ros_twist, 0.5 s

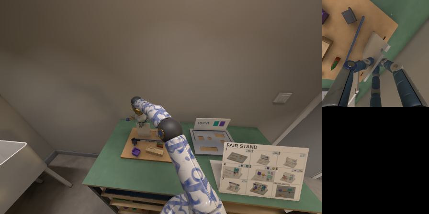R 625 361 1020, 25 1 -97, 97 -1 25, 1, tips 0 -12 146, 5 4 146, -5 4 146. Base. Camera 28 160 1621, 81 8 -58, 10 -100 0

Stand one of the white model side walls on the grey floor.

twist: {linear: {x: -0.003, y: -0.003, z: 0.110}, angular: {x: 0.02, y: 0.01, z: 0.05}}
gripper: {position: 0.027}
thumb: {thumb_x: 0.000, thumb_y: 0.000, thumb_z: 0.000}
index: {index_x: 0.000, index_y: 0.000, index_z: 0.002}
middle: {middle_x: 0.000, middle_y: 0.000, middle_z: 0.000}
cmd_vel: {linear: {x: 0.000, y: 0.000}, angular: {z: 0.000}}
